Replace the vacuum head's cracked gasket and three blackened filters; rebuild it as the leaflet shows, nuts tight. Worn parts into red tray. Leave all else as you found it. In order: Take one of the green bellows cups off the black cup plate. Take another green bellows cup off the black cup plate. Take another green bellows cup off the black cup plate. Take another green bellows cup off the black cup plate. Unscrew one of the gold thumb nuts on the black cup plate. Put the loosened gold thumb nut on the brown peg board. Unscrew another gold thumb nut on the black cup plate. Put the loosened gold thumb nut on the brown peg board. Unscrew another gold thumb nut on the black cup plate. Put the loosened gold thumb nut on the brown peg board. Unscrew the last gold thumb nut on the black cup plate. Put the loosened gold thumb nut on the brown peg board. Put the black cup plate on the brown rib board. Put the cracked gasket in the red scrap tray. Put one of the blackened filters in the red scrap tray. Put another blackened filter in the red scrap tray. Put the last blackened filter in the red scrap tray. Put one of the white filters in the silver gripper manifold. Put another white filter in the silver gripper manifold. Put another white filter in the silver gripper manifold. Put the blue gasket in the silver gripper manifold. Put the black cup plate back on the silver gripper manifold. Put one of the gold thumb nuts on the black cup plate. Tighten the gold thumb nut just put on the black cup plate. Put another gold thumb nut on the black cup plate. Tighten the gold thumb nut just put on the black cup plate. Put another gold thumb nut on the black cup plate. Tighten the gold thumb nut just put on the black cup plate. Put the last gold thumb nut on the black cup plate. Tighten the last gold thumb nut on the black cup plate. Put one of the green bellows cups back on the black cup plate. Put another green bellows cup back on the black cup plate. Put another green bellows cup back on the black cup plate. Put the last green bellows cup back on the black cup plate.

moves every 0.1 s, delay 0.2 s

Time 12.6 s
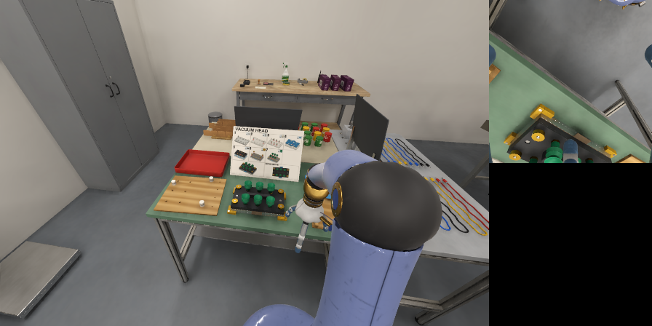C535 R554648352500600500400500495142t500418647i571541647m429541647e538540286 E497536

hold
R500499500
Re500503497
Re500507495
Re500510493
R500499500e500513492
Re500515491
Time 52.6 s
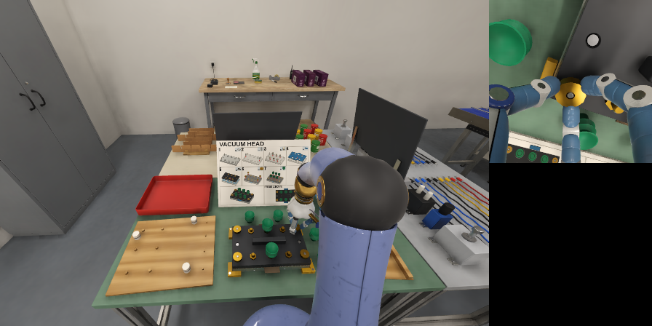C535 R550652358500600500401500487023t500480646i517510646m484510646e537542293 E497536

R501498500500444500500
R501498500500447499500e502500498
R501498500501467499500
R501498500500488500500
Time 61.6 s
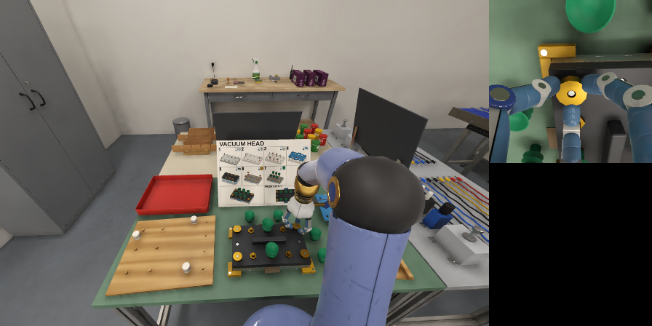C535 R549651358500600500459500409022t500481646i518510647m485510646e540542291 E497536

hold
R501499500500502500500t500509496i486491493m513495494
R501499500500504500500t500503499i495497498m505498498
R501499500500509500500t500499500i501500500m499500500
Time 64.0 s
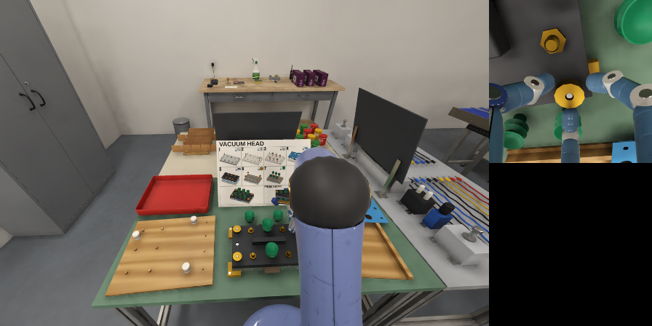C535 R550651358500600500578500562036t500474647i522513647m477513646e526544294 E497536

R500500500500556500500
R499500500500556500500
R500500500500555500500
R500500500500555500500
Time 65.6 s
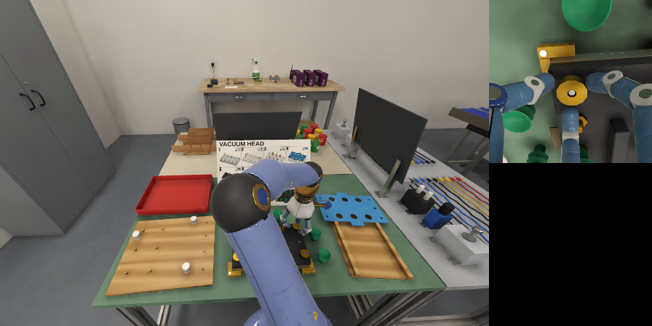C535 R549651359500600500447500415036t500474647i522513647m477513646e499557302 E497536

hold
Rt500505500i496497500m504498500
Rt500505500i500500499m505497500
Rt500501500m505497500
Rm505497500
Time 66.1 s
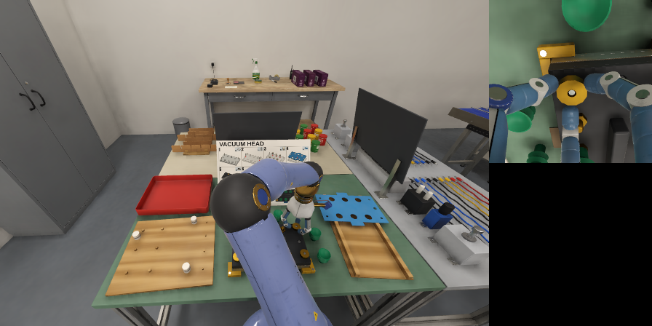C535 R549651359500600500447501415029t500478647i520512647m480511647e499557302 E497536

Rt500499499m505497500
Rt500502499m501499499
Rt500506498i495497498m505497497
Rt500510497i491495497m509495495
R500500500500487500500t500510496i489494495m511494494
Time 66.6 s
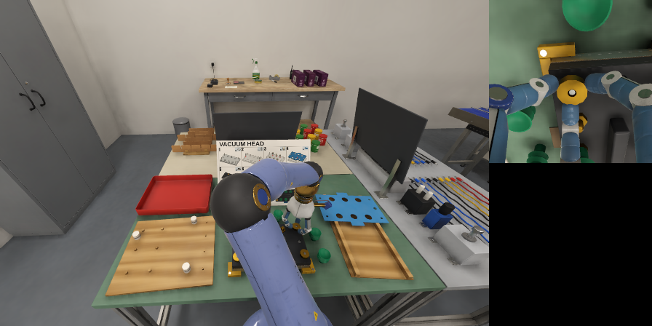C535 R549651359500600500447501415026t500479647i521512646m485509647e499557302 E497536

R500500500500465500500t500510496i489494495m511494494
R501500500500449500500i489492495m512494494
R501499500500444500500t500510496i488490494m514494493
R501499500500443500500t500511495i487489493m517493491
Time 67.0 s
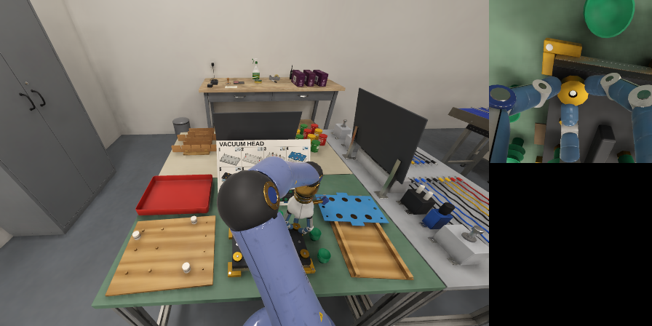C535 R549651359500600500489500401023t500482646i519513645m485507646e505553300 E497536

R501499501501443500500t500511495i487488493m518493491
R501499501501443500500
R501499502501443500500e517492495
R501499502501443500500
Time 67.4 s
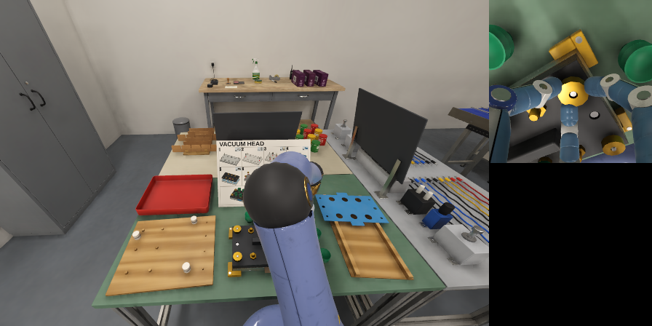C535 R549651358500600500568500427022t500482646i518513645m485507646e514548297 E497536

R501499503501444500500
R501499503501443500500i489487493m519494490
R500499503501443500500
R500499503501443500500
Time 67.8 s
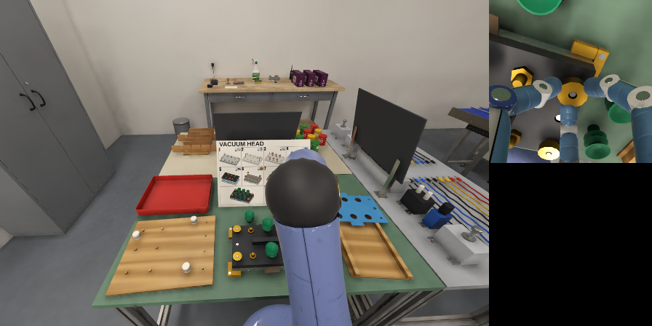C535 R549651358499600500600501503022t500482646i517513645m484507647e522545296 E497536

R499499503501443500500m520496490
R499499503500443500500
R498499503500443500500
R498499502501443500500
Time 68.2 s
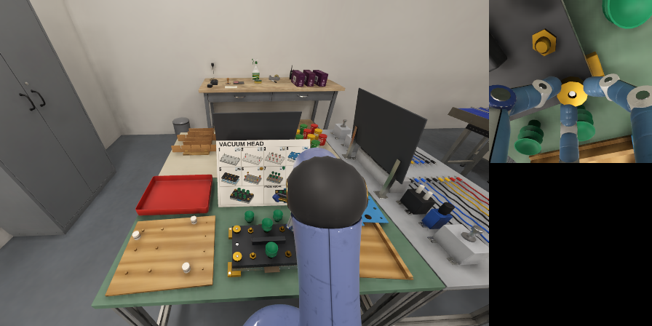C535 R550651358500600499562501578022t500481646i518512645m484507646e527544294 E497536

R498499502501443500500
R497499502500443500500
R497498501500444500500
R497499500500444500500i489488493m520496490
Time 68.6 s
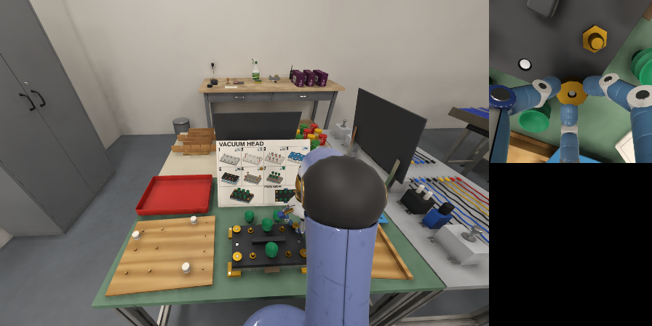C535 R550651359500600500481500598022t500481646i518511645m485507646e531543293 E497536

R497499500500443500500e503500499
R497498500499442500500
R497499499499443500500
R498499498500444500500
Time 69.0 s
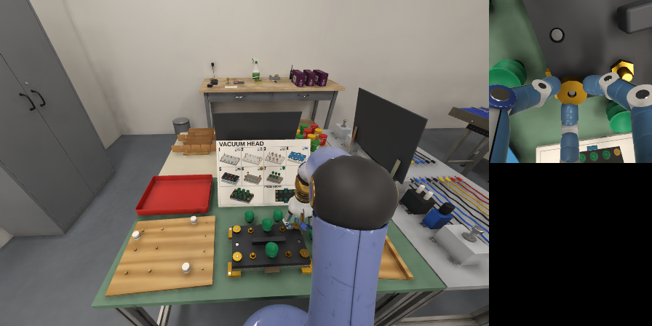C535 R550651359501600500413501550022t500481646i519511646m485507646e534543293 E497536

R498498498500443500500
R499499498499444500500
R500499498499443500500
R500498498500444500500
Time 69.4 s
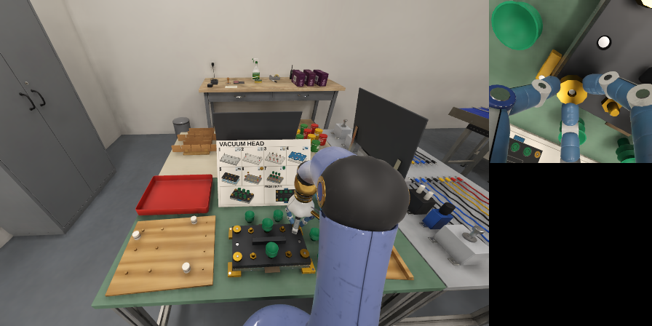C535 R549651359501600500406501467022t500481646i520511646m486508646e537542292 E497536

R501498498500444500500
R501499498500456500500
R502499498500478500500
Ri486489493m517495491
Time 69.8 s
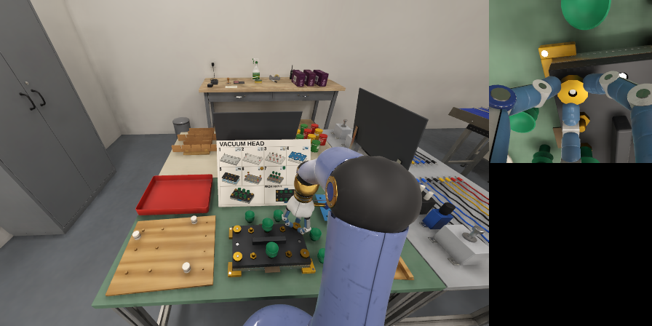C535 R549651359500600500456500410022t500481646i520511646m486509646e540542292 E497536

R502499499
hold
R501500500500500500500
hold
R501499499
